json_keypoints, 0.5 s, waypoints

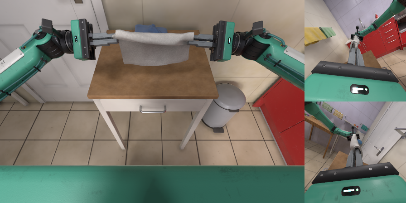R 541 -123 1011, 0 100 9, 76 -6 65, 5. L 538 118 1017, -1 -100 9, -76 -5 -65, 4. Base. Head 0 56. Camera 126 0 1289, 56 0 -83, 0 -100 0
{"right": {"points": [541.2, -242.4, 1000.3, 531.9, -122.1, 1002.5, 550.9, -123.6, 1018.7]}, "left": {"points": [539.6, 237.5, 1006.6, 529.1, 117.4, 1009.3, 547.4, 118.6, 1025.0]}, "base": [0.0, 0.0, 0.000], "head": [0.001, 0.977]}

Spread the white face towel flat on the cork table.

{"right": {"points": [550.0, -244.1, 1000.2, 538.9, -124.0, 995.7, 550.5, -124.7, 1017.6]}, "left": {"points": [548.6, 238.7, 1007.7, 536.6, 118.8, 1004.8, 546.3, 119.3, 1023.5]}, "base": [-0.1, 0.0, 0.000], "head": [0.001, 0.976]}
